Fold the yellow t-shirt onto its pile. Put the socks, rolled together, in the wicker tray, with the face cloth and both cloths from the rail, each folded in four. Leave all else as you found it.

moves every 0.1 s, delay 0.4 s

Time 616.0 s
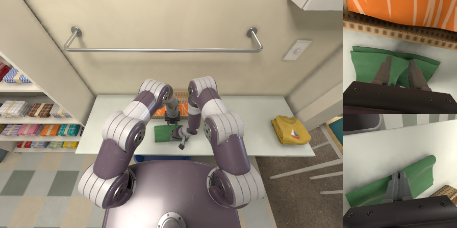C557 R502715337452587508413452498005e529595335 L502709360500600500600500499039e487592327 E500557

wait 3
L498501499500500500517
L496504499500500500537
L495506499
L496508499500500500507
L498509499
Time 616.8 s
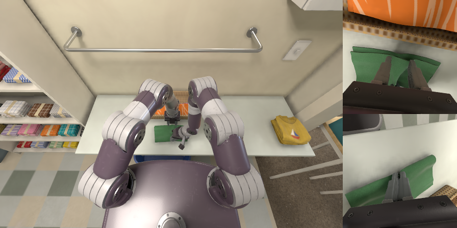C557 R502715337452587508413452498005e529595335 L502709360500600500600500499039e487592327 E500557

L499510499
L500508499
L500506499501500500494
L500503500
L500501499500500500494
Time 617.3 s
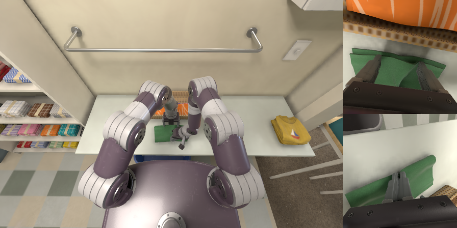C557 R502715337452587508413452498005e529595335 L500713360500600499600500499082e486595329 E500557

L500500499
L500500499500500500497
hold
L499499499500500500494
hold
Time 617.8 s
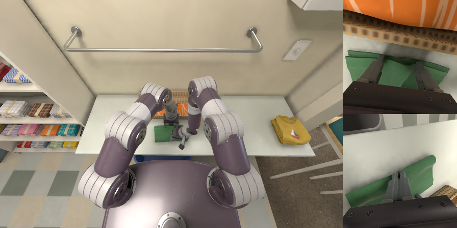C557 R502715337452587508413452498005e529595335 L500716360500600500600500500070e486598329 E500557

L500499499500500500494
hold
L500500499500500500497
hold
L500499499501500500494
